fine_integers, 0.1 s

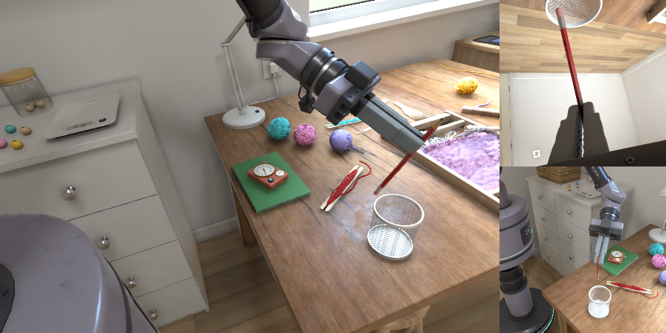R 496 -317 1000, -22 -85 -48, 97 -23 -2, 5. Camera 91 -284 1238, 68 43 -59, 45 -89 -12
49581,-31693,99968,17769,14212,-10765,535

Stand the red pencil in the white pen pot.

50340,-32581,99863,16441,12868,-12005,0
